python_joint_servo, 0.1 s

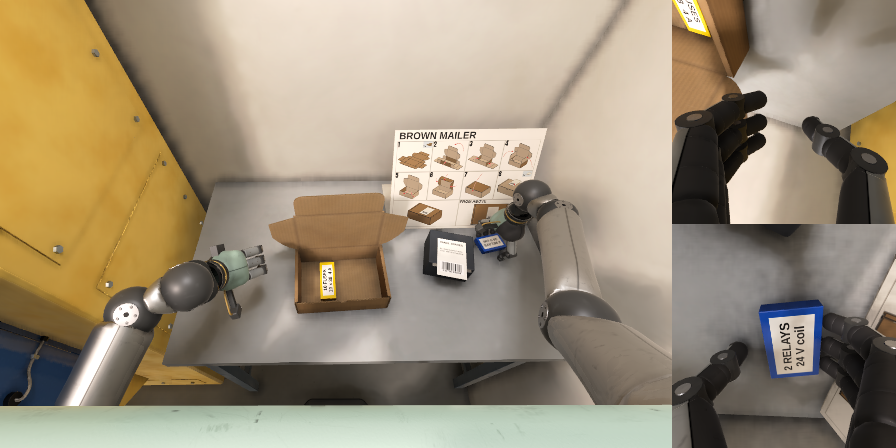R joints 32 21 13 47 -37 -76 2, 604 -474 869, 5 -6 -100, 97 23 3, 69, tips 0 -44 145, 23 43 147, 0 42 146, -23 42 147. L joints -15 25 -3 129 -44 -64 -14, 469 209 1011, 61 -11 -78, -11 97 -22, 33, tips 0 27 145, 23 -24 146, 0 -24 146, -23 -25 147. Torso joints 926. Base. Head 0 54. Camera 127 -1 1643, 58 0 -81, 0 -100 0
right.servo_j([0.554, 0.363, 0.223, 0.816, -0.651, -1.329, 0.026])
right.gripper.move(0.069)
right.move_thumb(0.000, -0.044, 0.145)
right.move_index(0.023, 0.043, 0.147)
right.move_middle(0.000, 0.042, 0.146)
right.move_ring(-0.023, 0.042, 0.147)
left.servo_j([-0.261, 0.434, -0.061, 2.258, -0.762, -1.118, -0.238])
left.gripper.move(0.033)
left.move_thumb(0.000, 0.027, 0.145)
left.move_index(0.023, -0.024, 0.146)
left.move_middle(0.000, -0.024, 0.146)
left.move_ring(-0.023, -0.025, 0.147)
torso.move(0.926)
base.move(0.000, 0.000, 0.000)
head.move(-0.002, 0.949)

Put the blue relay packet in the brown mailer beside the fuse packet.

right.servo_j([0.567, 0.369, 0.194, 0.781, -0.624, -1.302, 0.016])
right.move_thumb(0.000, -0.045, 0.145)
left.servo_j([-0.257, 0.432, -0.063, 2.256, -0.763, -1.120, -0.238])
left.move_middle(0.000, -0.023, 0.146)
head.move(-0.004, 0.950)
